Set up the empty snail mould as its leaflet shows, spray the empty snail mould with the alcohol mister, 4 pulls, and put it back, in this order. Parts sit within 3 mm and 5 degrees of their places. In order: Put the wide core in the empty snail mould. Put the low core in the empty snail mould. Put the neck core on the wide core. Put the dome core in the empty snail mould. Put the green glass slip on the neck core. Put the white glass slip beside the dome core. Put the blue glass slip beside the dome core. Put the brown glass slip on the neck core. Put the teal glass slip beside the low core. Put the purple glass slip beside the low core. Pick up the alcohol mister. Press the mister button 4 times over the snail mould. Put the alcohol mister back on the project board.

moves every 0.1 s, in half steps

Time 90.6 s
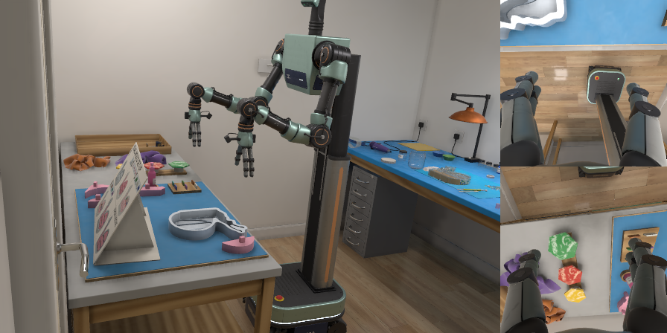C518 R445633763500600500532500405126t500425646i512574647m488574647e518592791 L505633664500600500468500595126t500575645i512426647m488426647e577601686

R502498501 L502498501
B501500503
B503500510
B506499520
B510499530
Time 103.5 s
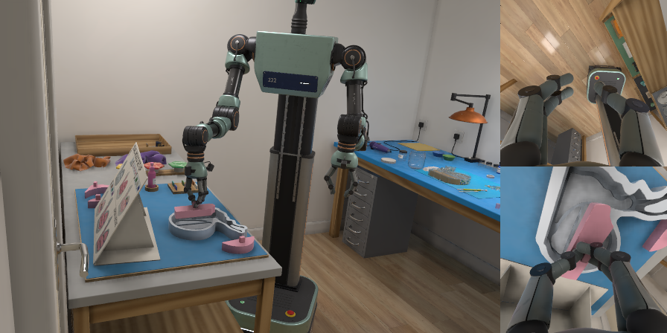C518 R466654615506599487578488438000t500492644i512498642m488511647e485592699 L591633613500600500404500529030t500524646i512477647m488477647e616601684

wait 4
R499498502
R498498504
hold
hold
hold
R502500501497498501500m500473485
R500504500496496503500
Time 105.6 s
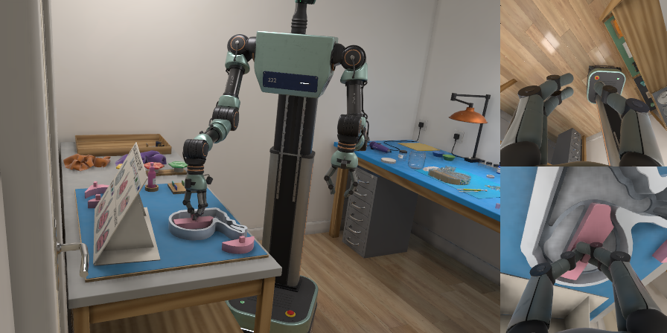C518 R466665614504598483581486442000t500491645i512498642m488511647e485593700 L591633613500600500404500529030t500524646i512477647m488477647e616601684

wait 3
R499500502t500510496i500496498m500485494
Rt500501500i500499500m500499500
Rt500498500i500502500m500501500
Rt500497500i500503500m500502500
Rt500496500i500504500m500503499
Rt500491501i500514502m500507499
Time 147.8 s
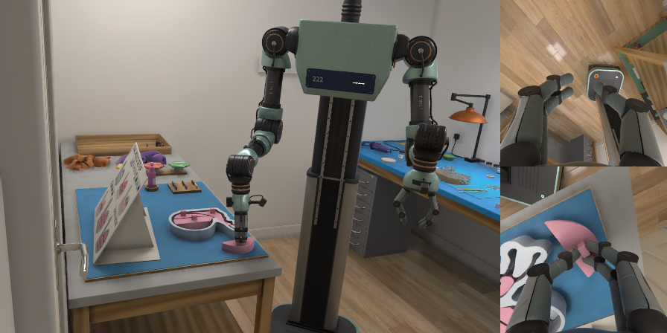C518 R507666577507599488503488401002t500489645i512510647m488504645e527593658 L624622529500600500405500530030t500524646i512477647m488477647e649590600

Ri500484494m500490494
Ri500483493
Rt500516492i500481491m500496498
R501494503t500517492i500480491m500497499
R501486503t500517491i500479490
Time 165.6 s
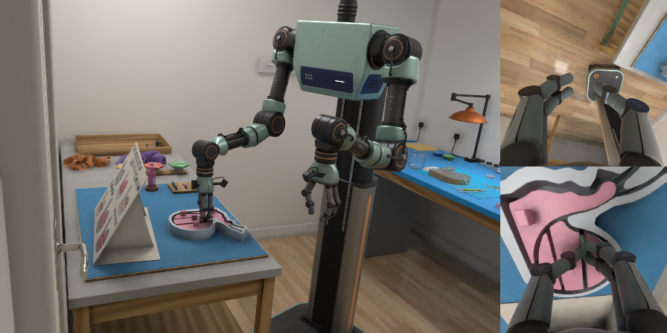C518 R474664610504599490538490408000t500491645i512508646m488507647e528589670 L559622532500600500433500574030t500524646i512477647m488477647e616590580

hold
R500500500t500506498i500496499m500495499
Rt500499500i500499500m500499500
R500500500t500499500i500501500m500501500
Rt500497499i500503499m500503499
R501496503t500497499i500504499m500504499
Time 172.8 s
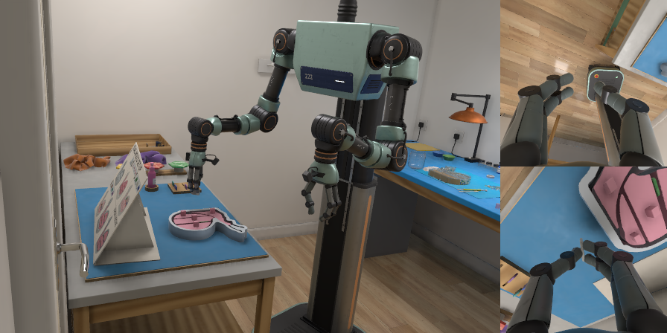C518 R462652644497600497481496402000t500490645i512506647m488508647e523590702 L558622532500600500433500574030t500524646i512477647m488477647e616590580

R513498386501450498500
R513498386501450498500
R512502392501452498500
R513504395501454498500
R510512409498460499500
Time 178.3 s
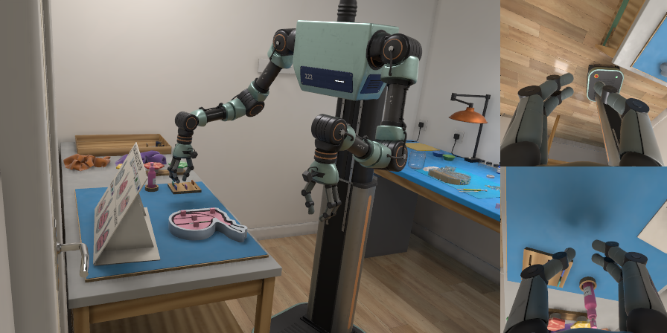C518 R442653678493600496429492430024t500479646i512520646m488520647e509577727 L558622532500600500433500574030t500524646i512477647m488477647e616590580

R469516607496550503500
R471522597496546503500
R478524574497534501500
R487524549497522501500
R495520524499512502500
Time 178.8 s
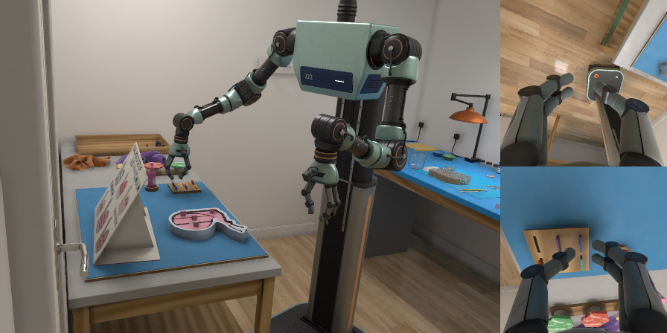C518 R435659700491600496409490459024t500479646i512520646m488520647e506569736 L558622532500600500433500574030t500524646i512477647m488477647e616590580

R501514507
R502506501
hold
hold
R504498500
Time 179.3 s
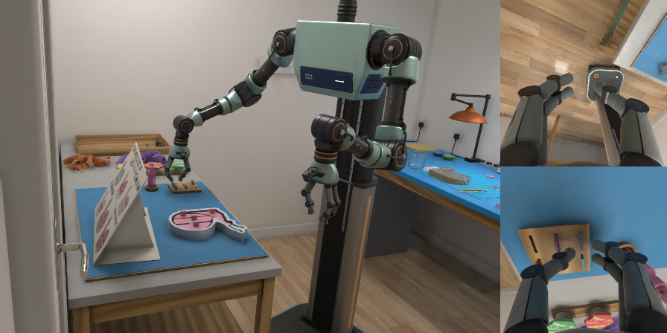C518 R435662702490599496408490462024t500479646i512520646m488520647e506570735 L558622532500600500433500574030t500524646i512477647m488477647e616590580

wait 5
R503496499
hold
R503498499
R503498499
hold
Rt500505500i500496500m500496500
R503504499i500495500m500495500
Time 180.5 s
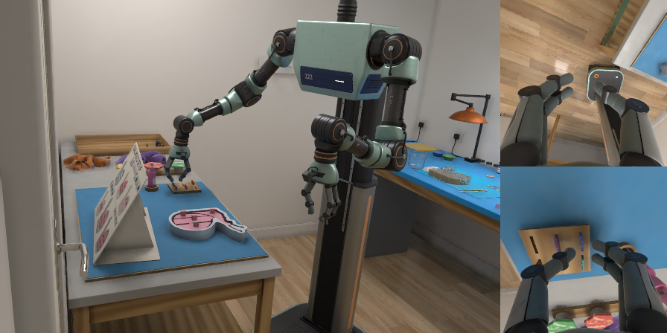C518 R435662702490599496408490462024t500479646i512520646m488520647e506570735 L558622532500600500433500574030t500524646i512477647m488477647e616590580

R503512499t500506500m500495500
R503524499498500499500t500505500i500495500m500495500
R503530499t500505500i500495500m500495500
R504526497500500500500t500505500i500495500m500495500
R503516499t500505500i500495500m500495500
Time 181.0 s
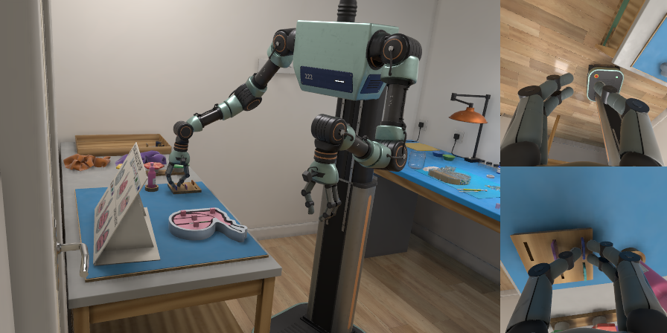C518 R435668701491599495408490462008t500488646i512513647m488512647e506573730 L558622532500600500433500574030t500524646i512477647m488477647e616590580

R502506501t500505500i500495500m500495500
Rt500501500i500495500m500494500
Rt500503499i500498499m500498499
Rt500507496i500496497m500495497
R502494501t500512494i500494497m500493496
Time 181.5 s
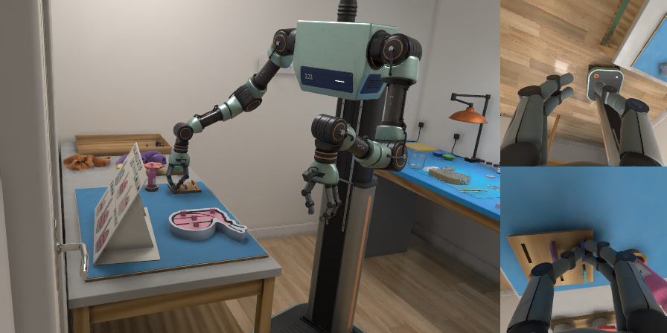C518 R435669701491599496408490462002t500490646i512509647m488508647e506574729 L558622532500600500433500574030t500524646i512477647m488477647e616590580

R502484501t500512494i500493497m500492496
R502472501t500511495
R504462497
R505454489500496500500
R509452478501488498500i500492497
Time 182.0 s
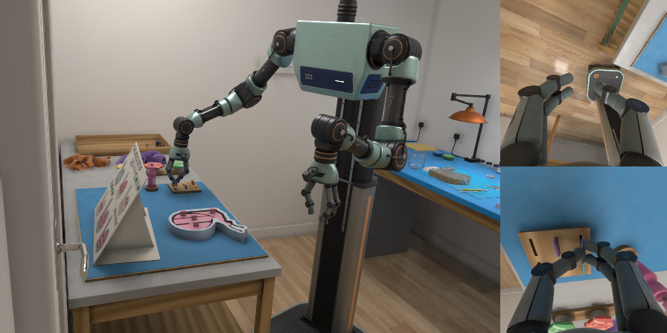C518 R435662700491599496409490461000t500492645i512509646m488508646e506570734 L558622532500600500433500574030t500524646i512477647m488477647e616590580

R512460452501478498500
R518466426501468498500
R523474402501456498500
R525482388503448499500
R529486381503446499500
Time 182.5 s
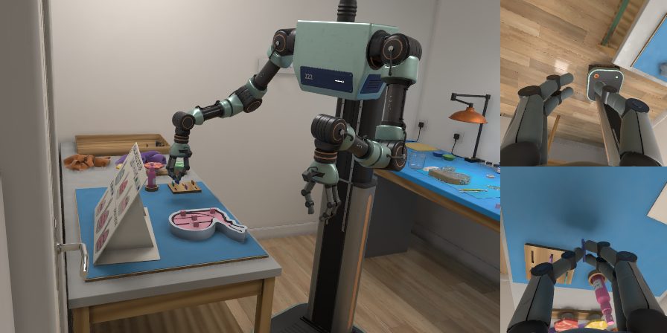C518 R440654679494600495427492432000t500492645i512509646m488508646e507576726 L558622532500600500433500574030t500524646i512477647m488477647e616590580

R529486381501446498500
R529488381499446497500
R529492383501446498500
R529494381500446500500
R529494381498446499500
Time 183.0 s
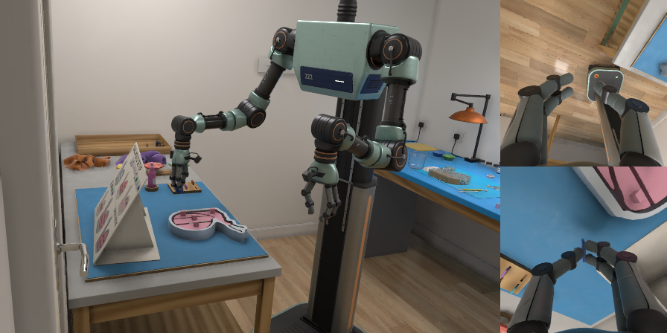C518 R446652650498600493465493407000t500492645i512509646m488508646e511587699 L558622532500600500433500574030t500524646i512477647m488477647e616590580

R527496384498446499500
R529498381497444501500
R529502385497446501500
R526504390497448501500
R524510405496456500500
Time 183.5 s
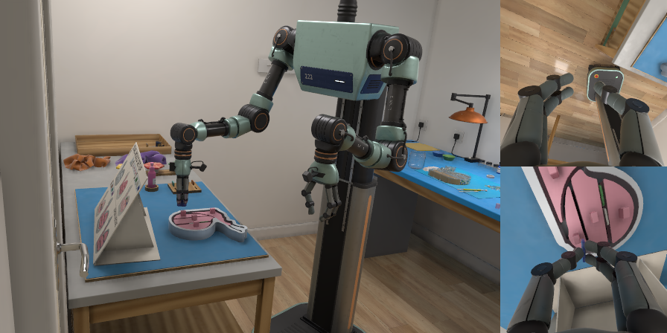C518 R453652617502600492515492402000t500492645i512509646m488508646e513585671 L558622532500600500433500574030t500524646i512477647m488477647e616590580

R518520426497466501500
R514528453497478501500
R508528475497488501500
R503522495
R502514501
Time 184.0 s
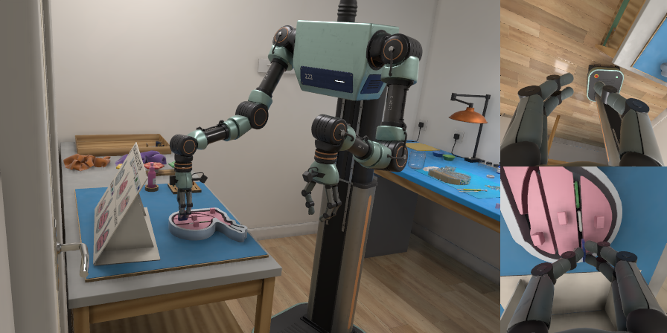C518 R456660602504599491538490408000t500492645i512509646m488508646e511580660 L558622532500600500433500574030t500524646i512477647m488477647e616590580

hold
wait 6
R501498503
hold
R501498503
hold
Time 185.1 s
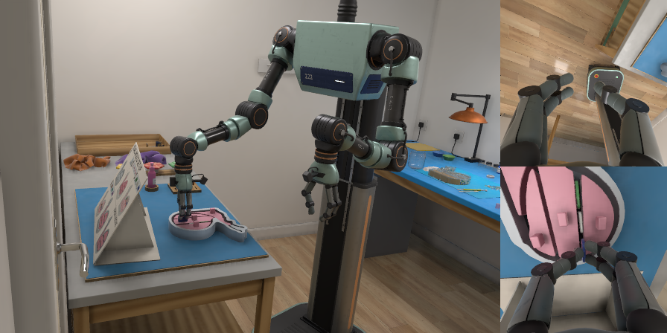C518 R457661602504599491538490408000t500492645i512509646m488508646e511580660 L558622532500600500433500574030t500524646i512477647m488477647e616590580

R501498503
hold
R499502502500498500500
R499506502
R499510502500498500500
R499512502
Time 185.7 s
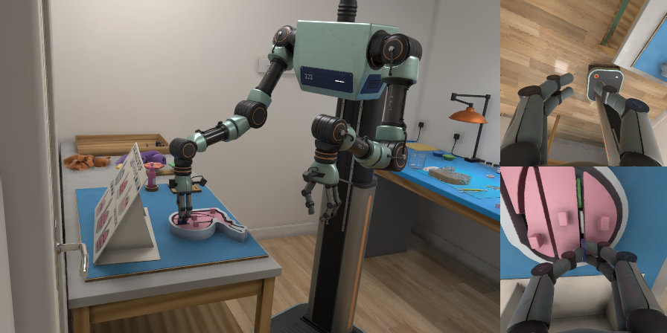C518 R456663602504599491539490409000t500492645i512509646m488508646e509579660 L558622532500600500433500574030t500524646i512477647m488477647e616590580

R499512502
R501508503
R502504501
hold
hold
hold
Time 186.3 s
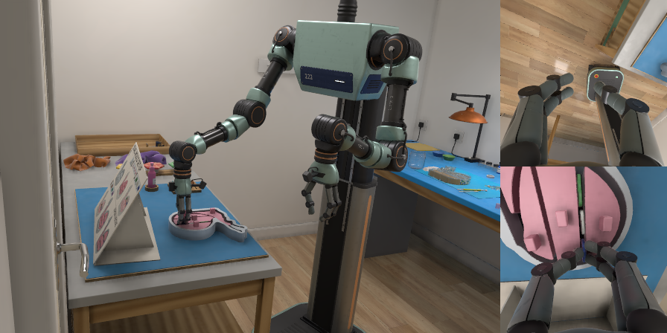C518 R456665602504599491539490409000t500492645i512509646m488508646e508578659 L558622532500600500433500574030t500524646i512477647m488477647e616590580

hold
Rt500505498i500496498m500496498
R502498501t500501500i500499500m500499500
Rt500499500i500502500m500501500
R502498501t500497500i500503500m500503500
R502496501t500496500i500504500m500504500
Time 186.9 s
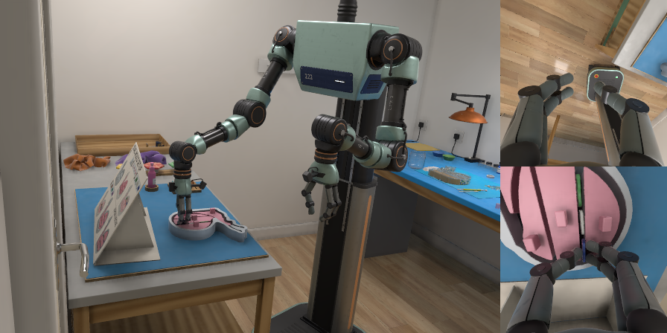C518 R456665602504599491539490409004t500490646i512511646m488510647e508578658 L558622532500600500433500574030t500524646i512477647m488477647e616590580

R502492501t500491500i500508500m500508500
R501488503t500490500m500509500
R501484503i500506500
R503474504
R501464507
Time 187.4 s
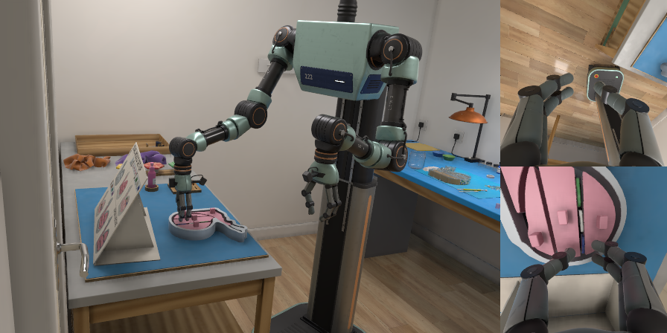C518 R456660602504599491539490409024t500479646i512520646m488520647e510580660 L558622532500600500433500574030t500524646i512477647m488477647e616590580

R499460520502506501500
R499462539502514501500
R499470566502524501500
R497480590503534499500
R495488607501540498500
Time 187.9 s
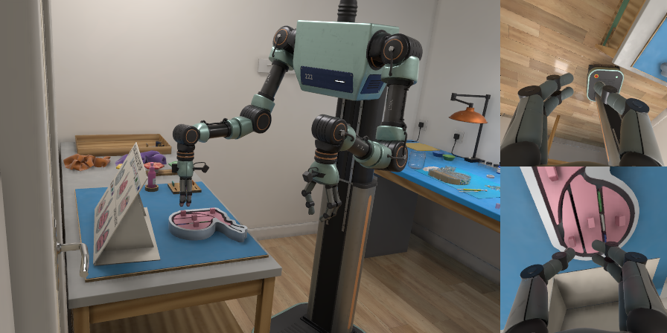C518 R455653618502600492519491402024t500479646i512520647m488520647e515586672 L559622532500600500433500574030t500524646i512477647m488477647e616590580

R495492617500544500500
R496496620502544501500
R496498620503544499500
R495500617503544499500
R495500617502544501500
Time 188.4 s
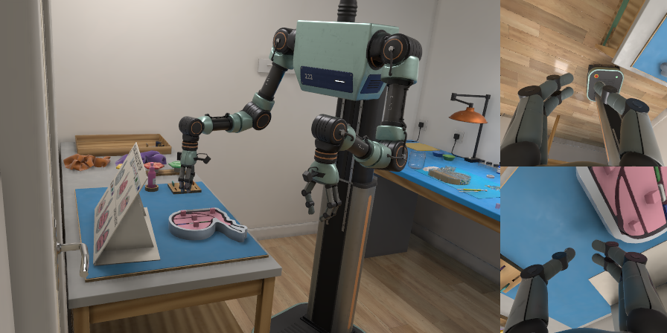C518 R454652647499600493482493402024t500479646i512520647m488520647e516588702 L558622532500600500433500574030t500524646i512477647m488477647e616590580

R496500618500546500500
R497502621500546500500
R496504620499546502500
R496504620499546502500
R496504615499544502500
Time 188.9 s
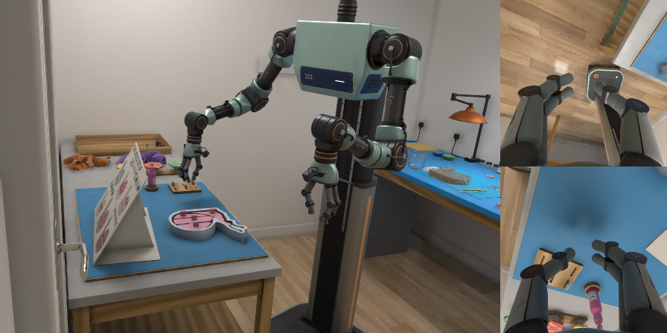C518 R453653680495600494442492419024t500479646i512520647m488520647e514574734 L558622532500600500433500574030t500524646i512477647m488477647e616590580

R495506617499544502500
R496508618497544501500
R498508615497544501500
R497512607499542502500
R497516594499536502500
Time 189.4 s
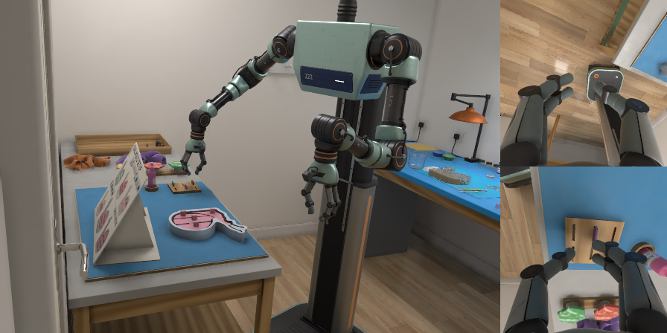C518 R451657713491600496413490452024t500479646i512520647m488520647e508552753 L558622532500600500433500574030t500524646i512477647m488477647e616590580

R499520571499526502500
R502522547499516502500
R502520523500508500500
R503514508
R503506499
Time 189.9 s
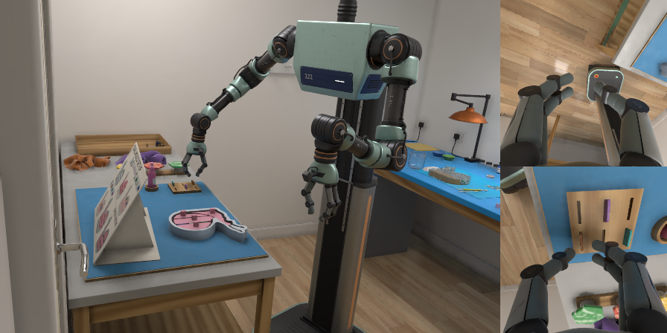C518 R451662722491599496408490462024t500479646i512520647m488520647e510552753 L558622532500600500433500574030t500524646i512477647m488477647e616590580

hold
R503498499
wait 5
R503496499
hold
hold
hold
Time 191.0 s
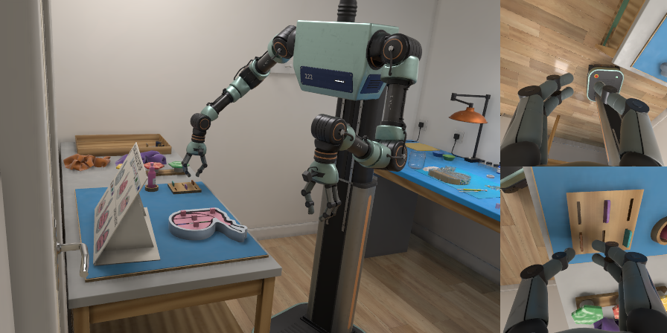C518 R451662722491599496408490461024t500479646i512520647m488520647e510552753 L558622532500600500433500574030t500524646i512477647m488477647e616590580

R503504499t500505500i500495500m500495500
R503512499500502500500
R503522499t500505500i500495500m500495500
R503528499t500505500i500495500m500495500
R504524500500500500500t500505500i500495500m500495500
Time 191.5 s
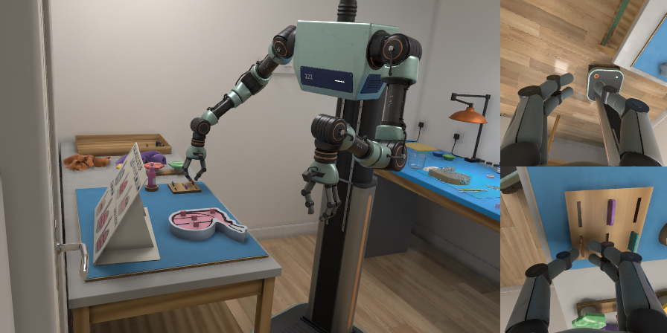C518 R451667722491600496408490462011t500486646i512514647m488514647e512558750 L558622532500600500433500574030t500524646i512477647m488477647e616590580

R504516500t500505500i500495500m500495500
Rt500505500i500495500m500494500
R502500501t500505500i500495500m500494500
Rt500505500i500495500m500494500
Rt500503499i500498499m500498499
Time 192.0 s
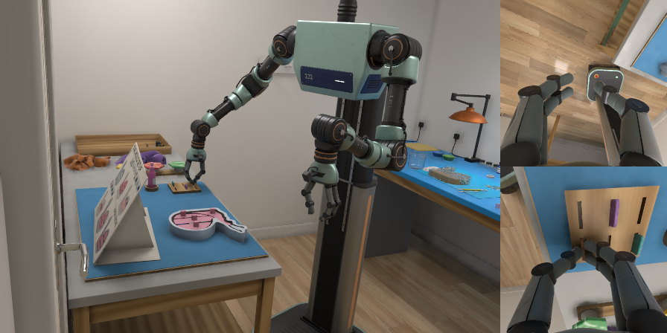C518 R451669722491600496408490462001t500490646i512509647m488509648e513561749 L558622532500600500433500574030t500524646i512477647m488477647e616590580

R502494501t500506496i500496497m500495497
R502486501t500510494i500493496m500492495
R502472501t500511494i500492496
R501460498
R505454489500496500500t500510496
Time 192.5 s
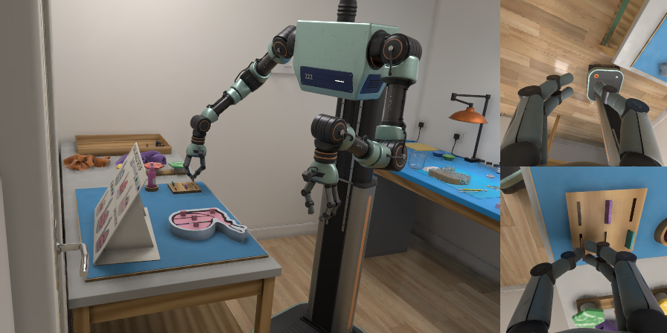C518 R451663721491600496408490462000t500491645i512508646m488508646e511555752 L558622532500600500433500574030t500524646i512477647m488477647e616590580

R508454475500488500500
R513458451501478498500
R518466426501466498500
R520476403501456498500
R525482388501450498500
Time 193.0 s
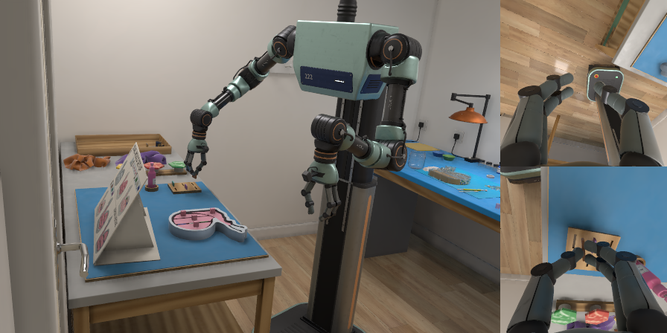C518 R455654703493600495423492436000t500491645i512508646m488508646e509553752 L558622532500600500433500574030t500524646i512477647m488477647e616590580

R526484382501448498500
R527486380501446498500
R526490377501444498500
R526492377500444500500
R526494382500446500500
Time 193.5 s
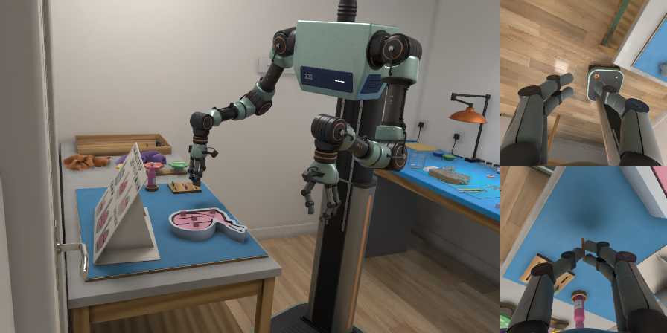C518 R461652670498600493464493407000t500491645i512508646m488508646e518578732 L558622532500600500433500575030t500524646i512477647m488477647e616590580

R528494378498446499500
R528496378498444499500
R525498379498444499500
R525502383497446501500
R525504388497448501500
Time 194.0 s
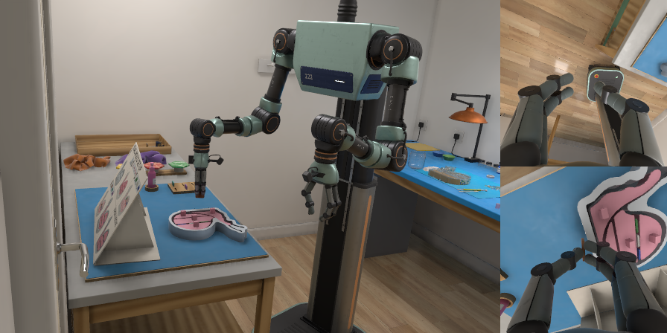C518 R467652640502600491510491401000t500491645i512508646m488508646e525591698 L558622532500600500433500574030t500524646i512477647m488477647e616590580

R523512402497454501500
R517520424497464501500
R512526452497478501500
R507528477497488501500
R503524493
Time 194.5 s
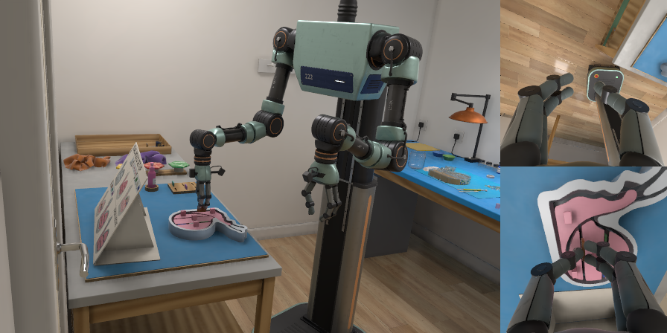C518 R471658621504599491538490408000t500491645i512508646m488508646e527591680 L558622532500600500433500574030t500524646i512477647m488477647e616590580

R502516501
hold
R501500503
hold
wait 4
R501500503
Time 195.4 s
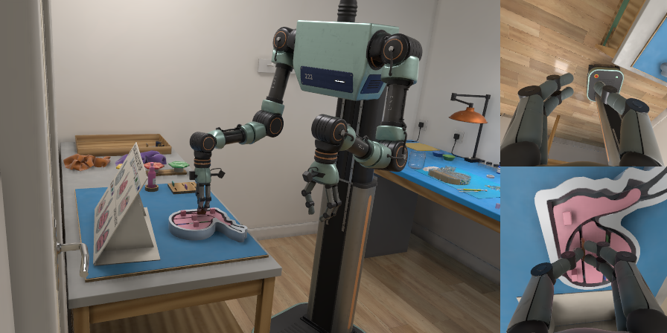C518 R471660621504599490538489408000t500491645i512508646m488508646e527591680 L558622532500600500433500574030t500524646i512477647m488477647e616590580

hold
hold
hold
R499502502502498501500
R499506502503496499500
R499510502
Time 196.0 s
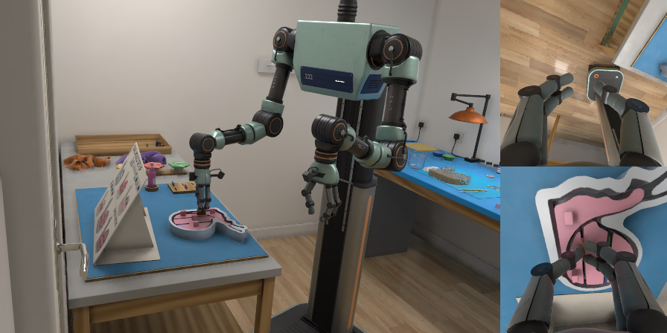C518 R470661622504600491539490409000t500491645i512508646m488508646e527591679 L558622532500600500433500574030t500524646i512477647m488477647e616590580

R499516502503498499500
R499516502
R500510500
R501504503
hold
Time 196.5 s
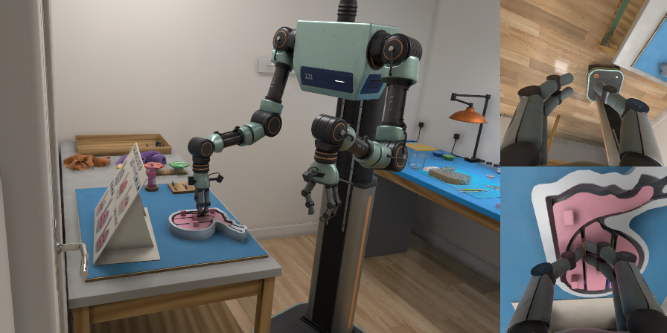C518 R470665622505600493540491409000t500491645i512508646m488508646e526590678 L558622532500600500433500574030t500524646i512477647m488477647e616590580

hold
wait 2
R502500501t500505498i500496499m500496499
Rt500499500i500499500m500499500
R503500499t500498500i500502500m500501500
Rt500497500i500503500m500503500
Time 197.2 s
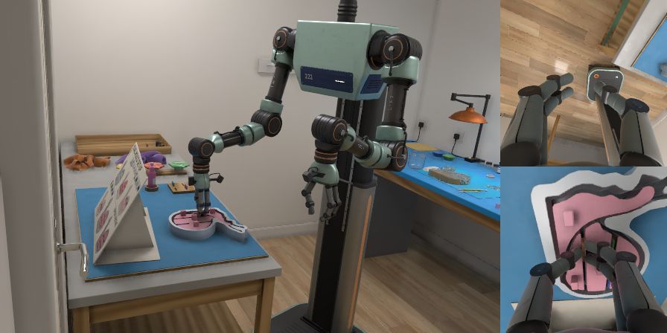C518 R470665621505600493540491409003t500489646i512509646m488509647e526590678 L558622532500600500433500574030t500524646i512477647m488477647e616590580

R502496501t500497500i500504500m500504500
R501492503t500492500i500508500m500508500
R501488503t500491500i500508500m500509500
R501482503
R501472503i500504500
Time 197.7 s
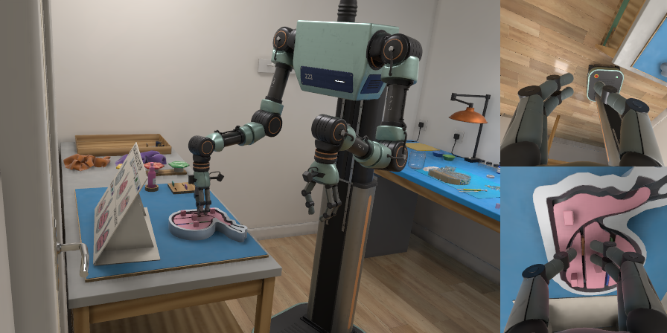C518 R470663622505600493540491409021t500480646i512518646m488518647e526590678 L558622532500600500433500574030t500524646i512477647m488477647e616590580

R499464506500502500500
R492460521500510500500
R484462539500518500500
R472470567502532501500
R463480591504544502500
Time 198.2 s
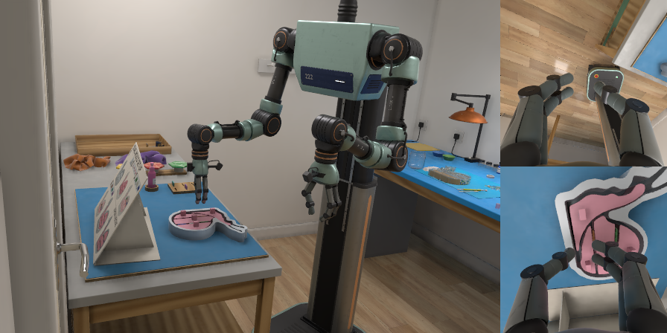C518 R467654630503600493527492404024t500479646i512520646m488520647e525591687 L559622532500600500433500574030t500524646i512477647m488477647e616590580

R456488605502552501500
R451494612502556501500
R451498612502556501500
R453498613502556501500
R453500613499556502500
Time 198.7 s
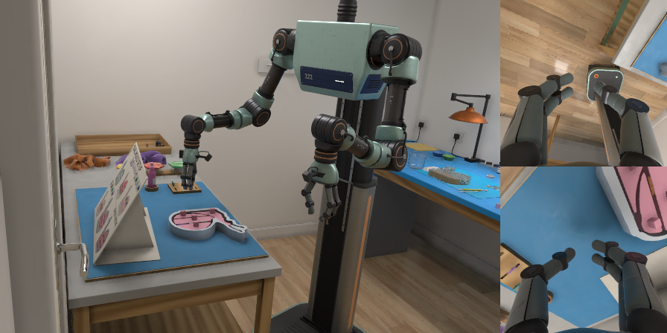C518 R454652660499600494476494403024t500479646i512520646m488520647e515585714 L558622532500600500433500574030t500524646i512477647m488477647e616590580

R453502613499556502500
R453504613499556502500
R452504614499556502500
R453506613498556504500
R455510612498556504500
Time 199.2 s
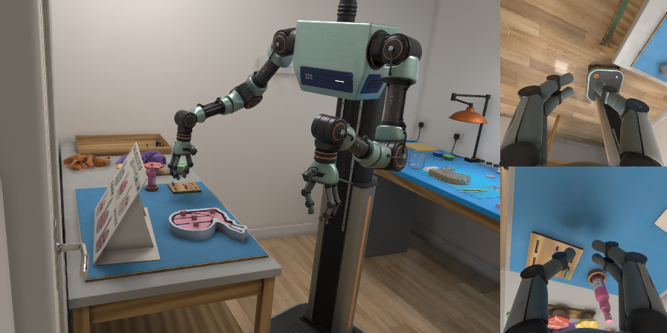C518 R440654690494600495430492429024t500479646i512520646m488520647e506570735 L558622532500600500433500574030t500524646i512477647m488477647e616590580

R458514606498552504500
R462518593498546504500
R472522568499534502500
R483524545499524502500
R493520523
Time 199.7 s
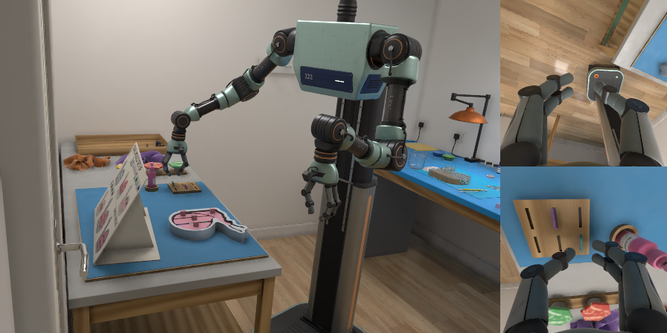C518 R431660712491600496409490460024t500479646i512520646m488520647e503565738 L558622532500600500433500574030t500524646i512477647m488477647e616590580

R499512506
R502504501502500501500
R504500500
hold
hold
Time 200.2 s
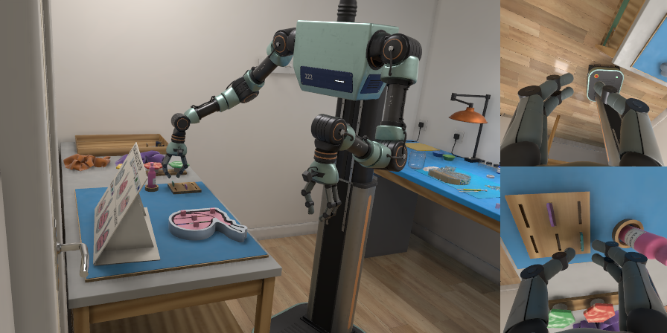C518 R430662713491599496408490461024t500479646i512520646m488520647e503566737 L558622532500600500433500574030t500524646i512477647m488477647e616590580

hold
hold
hold
R504496497
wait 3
R503504499t500505500i500495500m500495500
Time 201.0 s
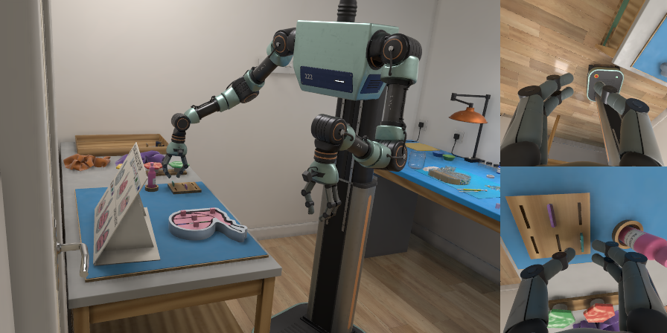C518 R430662713491599497408490461024t500479646i512520646m488520647e503566737 L558622532500600500433500574030t500524646i512477647m488477647e616590580

R503512499498502499500
R501524498t500505500m500495500
R501530498t500505500i500495500m500495500
R504526497t500505500i500495500m500495500
R503516499t500505500i500495500m500495500
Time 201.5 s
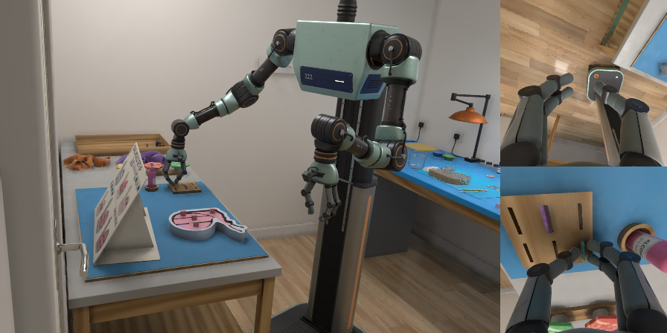C518 R430669712491600496408490462008t500487646i512512647m488512647e503570731 L558622532500600500433500574030t500524646i512477647m488477647e616590580

Rt500505500i500495500m500495500
R504500502t500505500i500495500m500495500
Rt500505500i500495500m500494500
Rt500503499i500499499m500498499
R502492501t500506496i500496497m500495497
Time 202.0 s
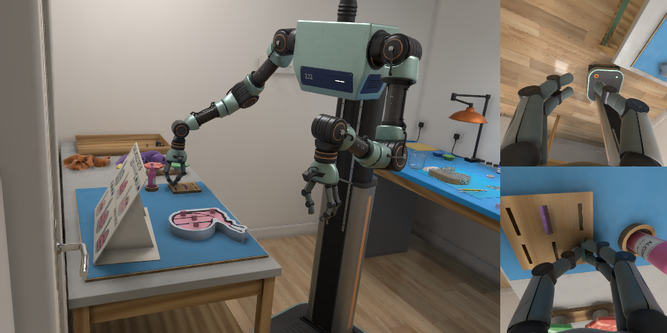C518 R431669713491600496408490462002t500491646i512509647m488509647e503571731 L558622532500600500433500574030t500524646i512477647m488477647e616590580

R502486501t500510494i500493496m500492495
R500472500t500511494i500492496
R501462498i500492497
R506454492500496500500
R510452478499490497500m500492497
